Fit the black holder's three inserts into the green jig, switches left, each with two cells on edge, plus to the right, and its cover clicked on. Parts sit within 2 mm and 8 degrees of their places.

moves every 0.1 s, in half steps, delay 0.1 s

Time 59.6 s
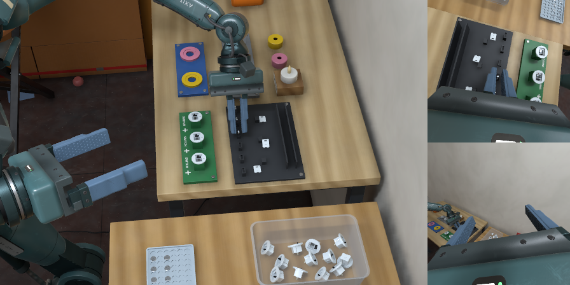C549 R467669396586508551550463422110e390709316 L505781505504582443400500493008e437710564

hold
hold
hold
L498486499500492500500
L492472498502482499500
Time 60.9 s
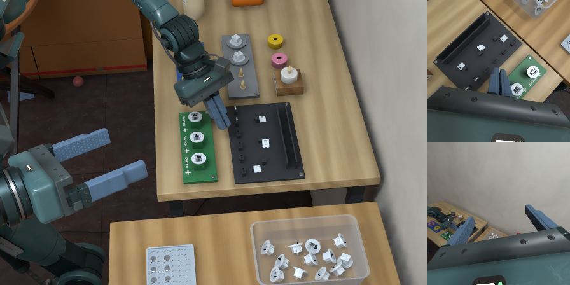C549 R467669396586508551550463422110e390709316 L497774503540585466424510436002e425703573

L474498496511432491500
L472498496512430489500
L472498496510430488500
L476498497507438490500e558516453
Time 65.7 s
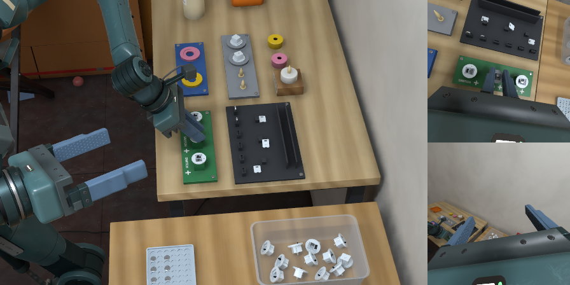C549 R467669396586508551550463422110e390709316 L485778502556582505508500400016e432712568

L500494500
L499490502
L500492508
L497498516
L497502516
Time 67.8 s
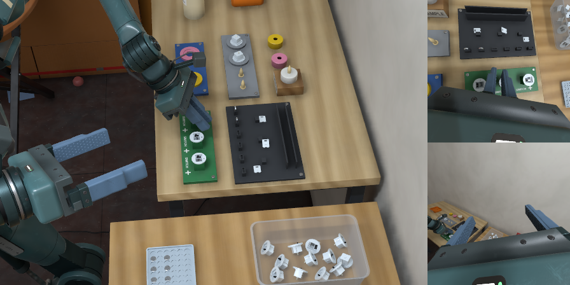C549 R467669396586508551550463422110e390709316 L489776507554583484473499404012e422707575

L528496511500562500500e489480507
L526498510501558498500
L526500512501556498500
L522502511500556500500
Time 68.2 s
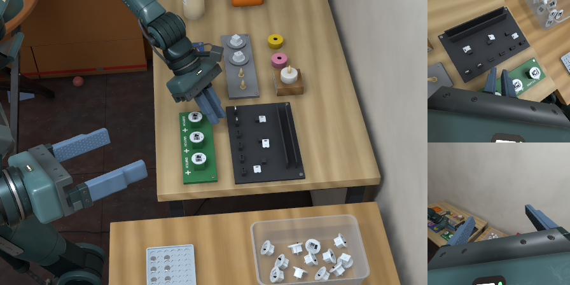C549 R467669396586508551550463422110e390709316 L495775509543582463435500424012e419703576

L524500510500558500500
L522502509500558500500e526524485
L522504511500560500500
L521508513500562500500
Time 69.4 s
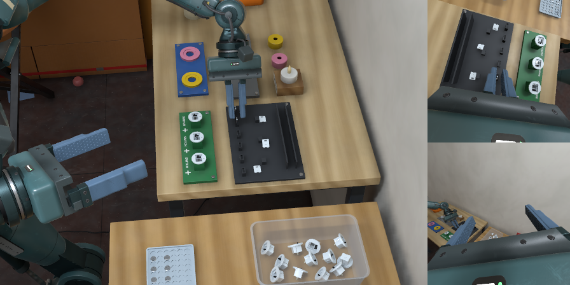C549 R467669396586508551550463422110e390709316 L504779514504582442400499493012e434710567

L499506502
L499512502
L499512502
L502508501
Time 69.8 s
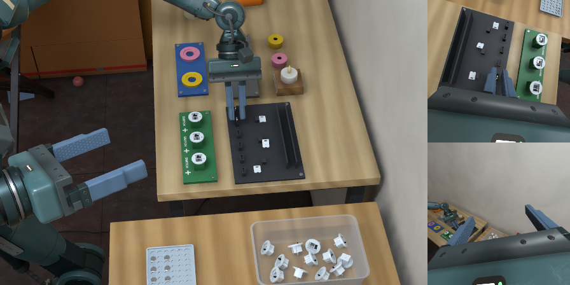C549 R467669396586508551550463422110e390709316 L504780514504582442400499492012e434711567

hold
L500502500
hold
L500502500502500501488
hold
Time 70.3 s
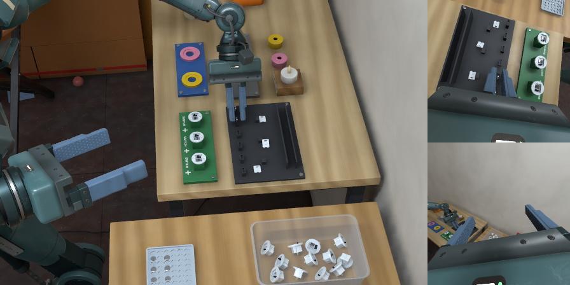C549 R467669396586508551550463422110e390709316 L504781514504582442400499492012e434711566

L500500500500500500500
hold
hold
hold
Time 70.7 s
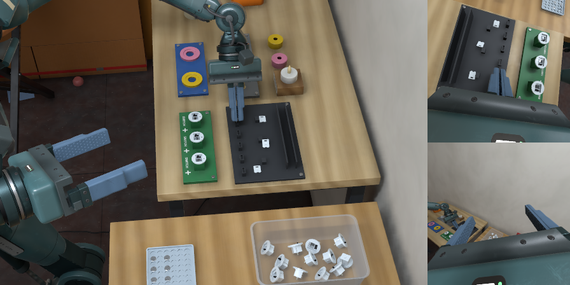C549 R467669396586508551550463422110e390709316 L505781514504582443400499492002e434711566

L496484499501490498500
L490468499503478497500
L480468502506456495500
L472478502507438496500
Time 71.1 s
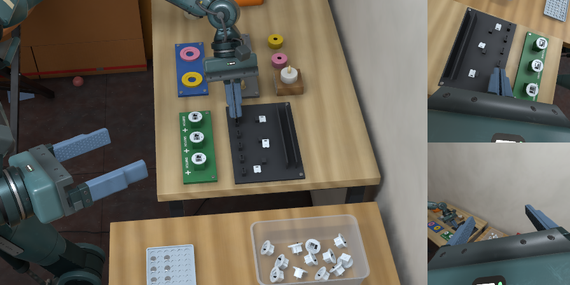C549 R467669396586508551550463422110e390709316 L503777514511583445402501482002e431709569

L470486501506432494500
L473490500506438494500
L473494500506442495500
L475498501506442495500
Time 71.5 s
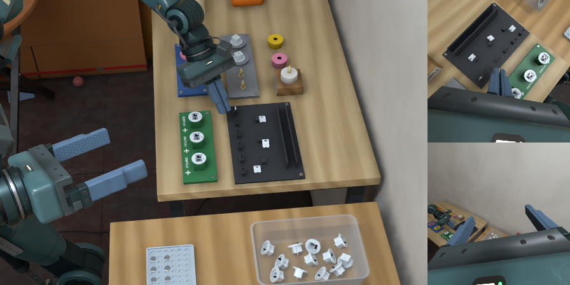C549 R467669396586508551550463422110e390709316 L497774514537584461420507440002e419705576

L474498503506442495500
L472500504508436494500e494518500
L469498505508426494500
L469498505509424492500
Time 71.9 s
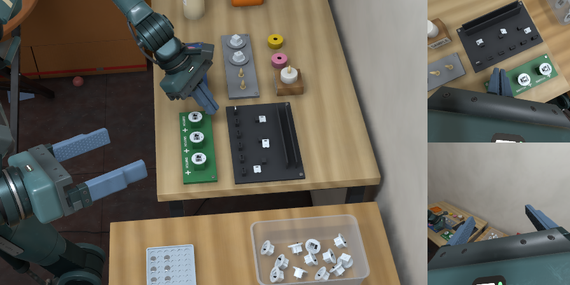C549 R467669396586508551550463422110e390709316 L491774515552584485453513413002e415705578

L472496504507430492500
L476500503506442494500
L480502502506458495500
L487506502503472497500
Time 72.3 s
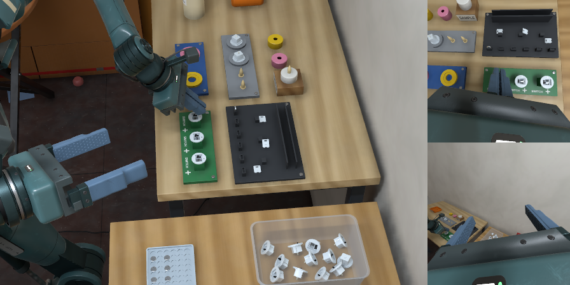C549 R467669396586508550550463422110e390709316 L485774516556581514497519402002e422710574

L491510501502484499500
L498510501502492501500
hold
hold
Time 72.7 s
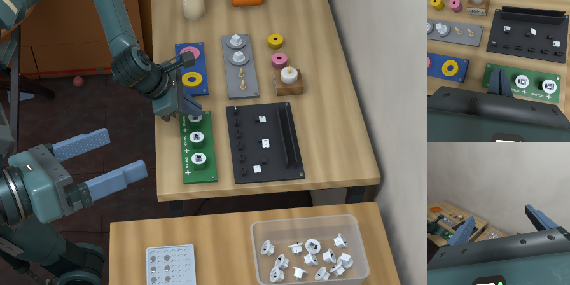C549 R467669396586508551550463422110e390709316 L484775516555581522507521403002e426712572

hold
L498504499498500499500
L498510499
L500512500
L500508500
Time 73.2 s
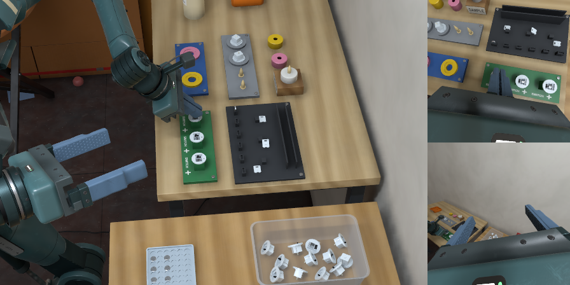C549 R467669396586508551550463422110e390709316 L484776516555581521508520402002e426713572

L500504500494500500500
L500504500486500498500
L500504500474500496500
L500502500467500498500
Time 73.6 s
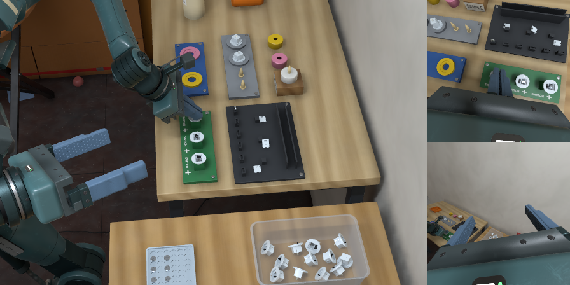C549 R467669396586508551550463422110e390709316 L484778516556581517508516402002e424713573

L499500502475500499500
hold
hold
hold
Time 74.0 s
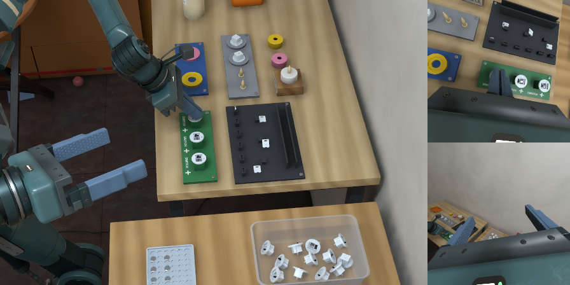C549 R467669396586508551550463422110e390709316 L484778516557582504508499400002e417711576

L500500500500500500510
hold
hold
hold
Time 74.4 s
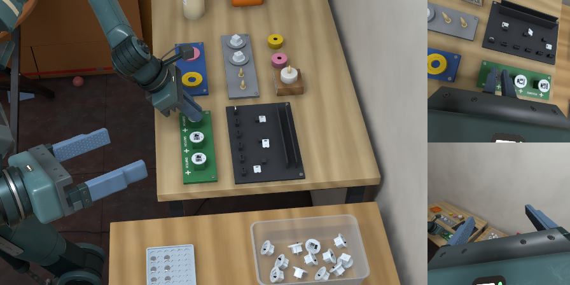C549 R467669396586508551550463422110e390709316 L484778516557582504508499400012e417711576

hold
hold
L506492502500512500500
L513484504500526500500
L523484507500548500500
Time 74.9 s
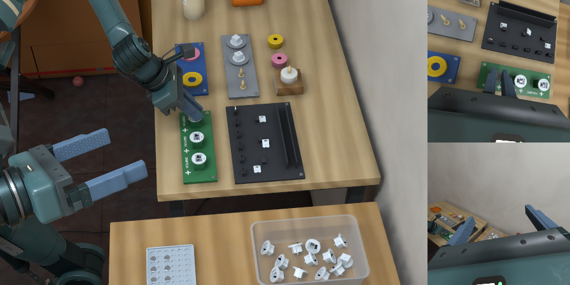C549 R467669396586508551550463422110e390709316 L484777516557582501502500400012e417710577

L529492509499564502500
L531496509500568500500
L531496509500564500500
L527498508500562500500
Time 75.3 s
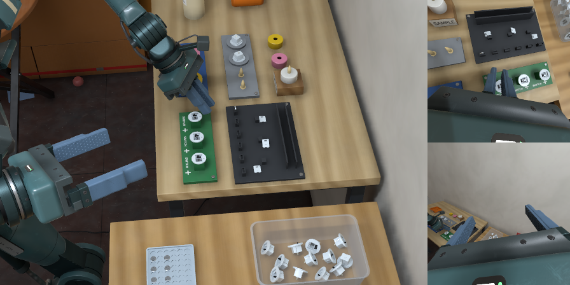C549 R467669396586508551550463422110e390709316 L490775518552583477461499408012e410707580

L527498508501560498500
L525500508501560498500e525494493
L525502508500560500500e535498488
L527502508500564500500e541508483
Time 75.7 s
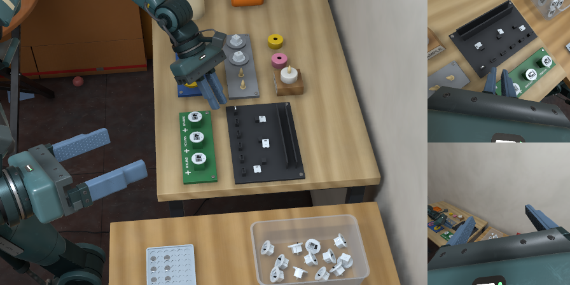C549 R467669396586508551550463422110e390709316 L496775520538582458427499432012e412706579

L525504508500566500500
L525504508498564499500
L523506507498560499500
L519508508501546498500
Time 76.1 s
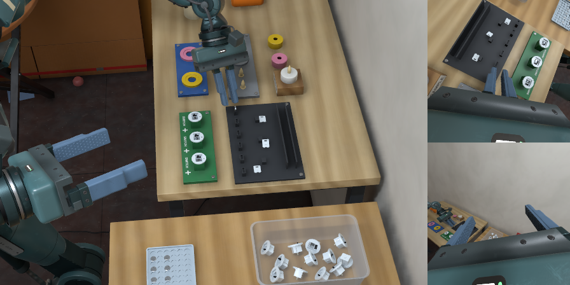C549 R467669396586508551550463422110e390709316 L501776522515582444404499472012e423708574

L511510505501530498500
L505512504500518500500
L503514503500510500500
hold
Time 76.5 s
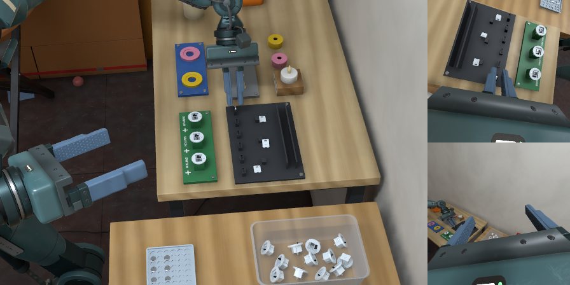C549 R467669396586508550550463422110e390709316 L504778522504581442400499492012e430711569

hold
hold
L500506500
L501512498
L501512498
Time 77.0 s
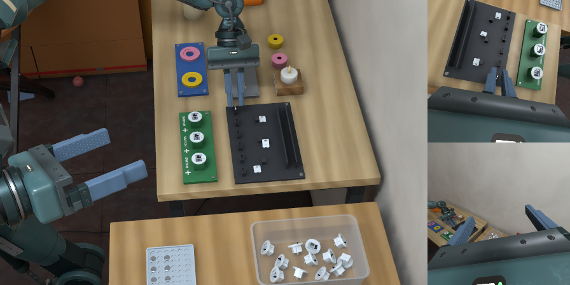C549 R467669396586508551550463422110e390709316 L504779523504582442400500493012e431712568

L500508500
hold
L500502500
L500502500502500501488
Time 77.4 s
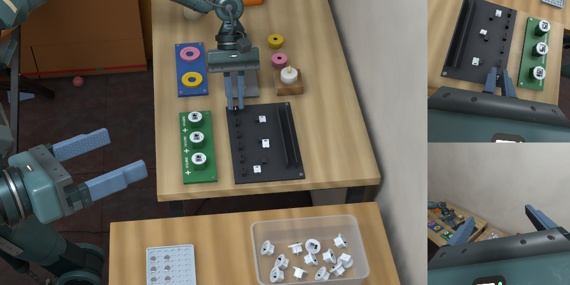C549 R467669396586508551550463422110e390709316 L504781522504582442400500493012e431713568

hold
hold
hold
hold
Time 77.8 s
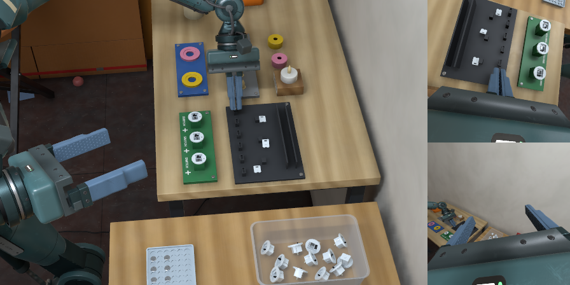C549 R467669396586508551550463422110e390709316 L504781522504582443400499493002e432713568

hold
L498484499501492498500
L492470498503482497500
L485468495506464495500
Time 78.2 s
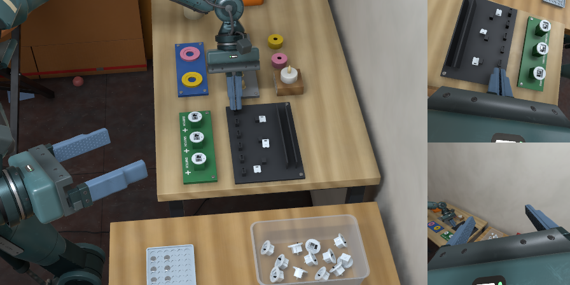C549 R467669396586508551550463422110e390709316 L504780522505582443400500491002e431712569

L478478491508448494500
L474488490509440492500
L474490490509438492500
L474494490506440494500
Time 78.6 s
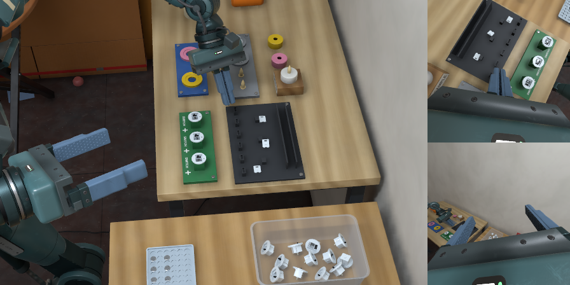C549 R467669396586508551550463422110e390709316 L500775521526585453409505459002e419707576

L476496490506442494500
L476498490509440492500
L475498492511438493500
L473498492511436493500
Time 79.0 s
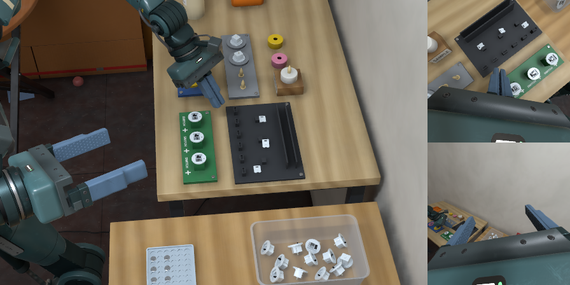C549 R467669396586508551550463422110e390709316 L494774519546585474434513426002e413705579

L473498492509434490500
L473498494509432490500
L476498495509440492500
L480500496508450494500
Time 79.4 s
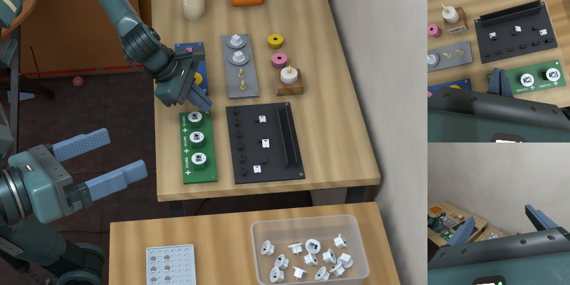C549 R467669396586508551550463422110e390709316 L488774517556583504475522406002e418709576

L484502497506462494500e544516474
L488504498504474495500e534506477
L494506498502484499500e524504484
L496508499502492501500
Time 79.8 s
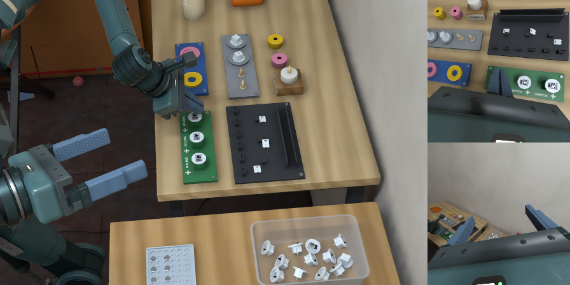C549 R467669396586508550550463422110e390709316 L484774517556579524503527404002e427712571

L498508501500496500500
hold
hold
hold
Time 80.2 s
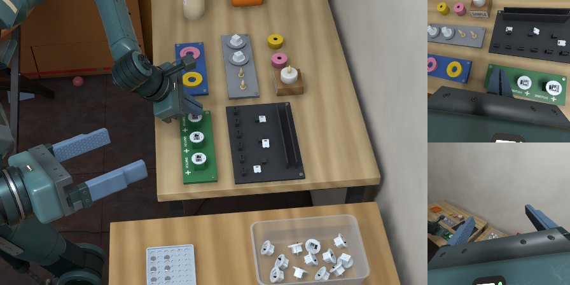C549 R467669396586508551550463422110e390709316 L484775517555579527507527404002e428713570

L501506498
L501510498
L500510500
L500508500
L501506498
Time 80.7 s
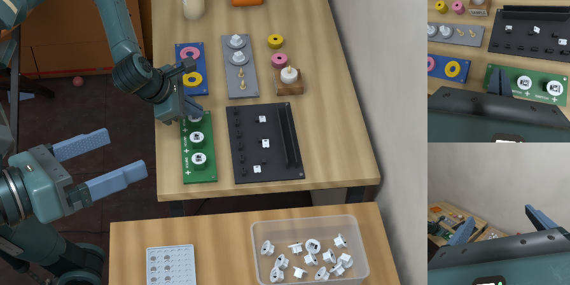C549 R467669396586508551550463422110e390709316 L484777516555579527507527404002e429713570

L499502496
L499504496494500500500
L499504498485500500500
L499504502467500498500
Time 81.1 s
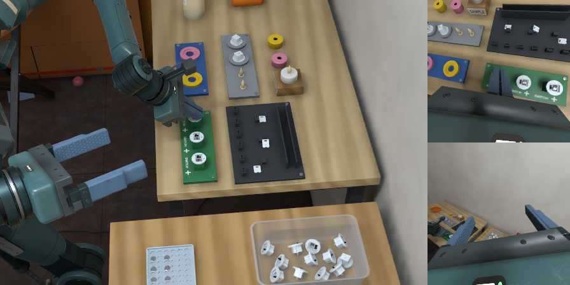C549 R467669396586508551550463422110e390709316 L484778516555579526507526404002e429714570

L500504506453500496500
L501502504463500497500
L499500502
hold
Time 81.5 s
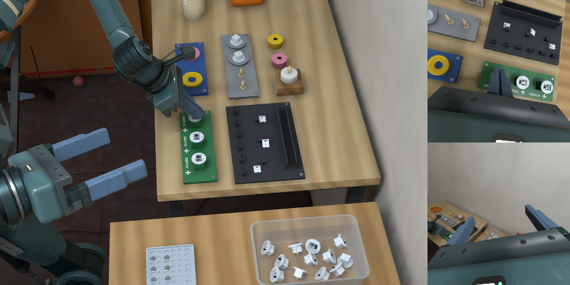C549 R467669396586508551550463422110e390709316 L484778517556583505508501400002e418711576

L500500500500500500500
hold
hold
hold
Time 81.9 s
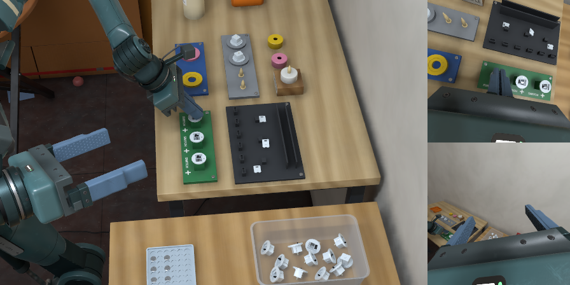C549 R467669396586508551550463422110e390709316 L484778516556583504508500400002e417711576

L500500500500500500514
hold
hold
hold
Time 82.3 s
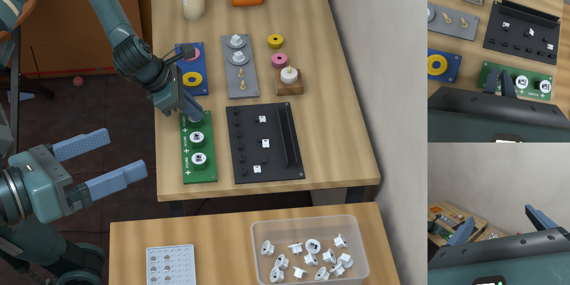C549 R467669396586508551550463422110e390709316 L484778516556583504508500400016e417711576

hold
hold
L500494500
L499490502501500498500
L499490510
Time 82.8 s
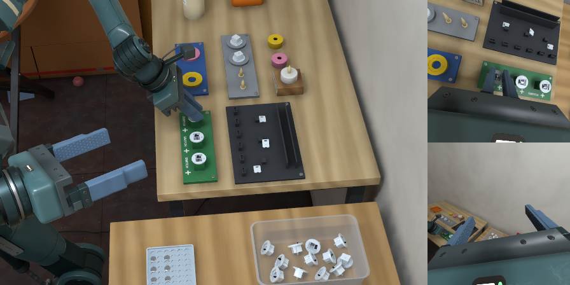C549 R467669396586508551550463422110e390709316 L484778516556583504508500400016e417710577

L497496516
L497500516
L497504510
L498508506
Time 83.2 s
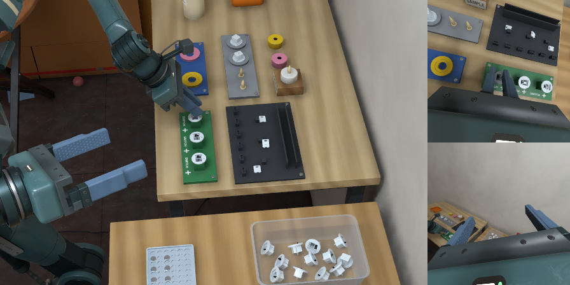C549 R467669396586508551550463422110e390709316 L484777519557582504508500400016e415709578

L499512502
L499514502
L500512500
hold
